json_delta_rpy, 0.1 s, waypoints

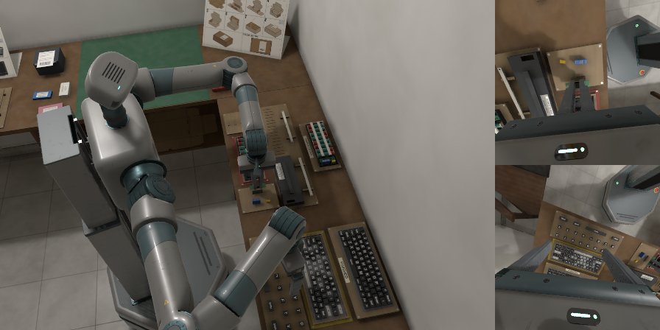R 356 -532 1049, 0 0 -100, 0 100 0, 128. L 449 -112 850, 0 0 -100, -98 21 -1, 11. Base. Camera 119 -959 2191, 20 57 -80, 93 -37 -4

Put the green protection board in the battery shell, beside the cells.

{"right": {"position": {"x": 0.2, "y": 1.1, "z": 0.3}, "rotation": {"roll": -0.1, "pitch": 0.0, "yaw": 0.0}}, "left": {"position": {"x": 10.8, "y": 62.4, "z": 1.1}, "rotation": {"roll": 0.4, "pitch": 0.4, "yaw": 0.0}, "grip": 0.00}, "base": {"forward": 0.2, "left": -0.3, "turn_left": 0.0}}
